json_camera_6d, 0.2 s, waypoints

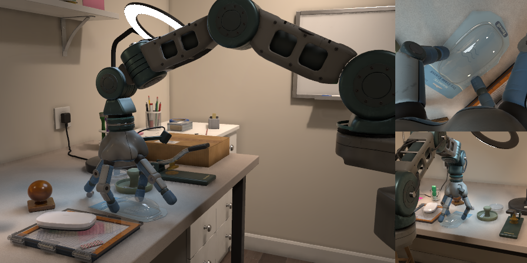R -158 154 855, 6 99 13, -53 14 -84, 59, tips 0 -39 158, 124 0 138, 0 40 157, -124 0 138. Camera 316, 0 -99 -16
{"arm": {"position": [-0.158, 0.154, 0.855], "rotation": [0.846, 0.020, -0.533, -0.531, 0.140, -0.836], "gripper": 0.059, "thumb": [0.000, -0.039, 0.158], "index": [0.124, 0.000, 0.138], "middle": [0.000, 0.040, 0.157], "ring": [-0.124, 0.000, 0.138]}}

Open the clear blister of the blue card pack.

{"arm": {"position": [-0.158, 0.154, 0.855], "rotation": [0.846, 0.020, -0.533, -0.530, 0.140, -0.836], "gripper": 0.058, "thumb": [0.000, -0.038, 0.158], "index": [0.122, 0.000, 0.140], "middle": [0.000, 0.039, 0.157], "ring": [-0.123, 0.000, 0.139]}}
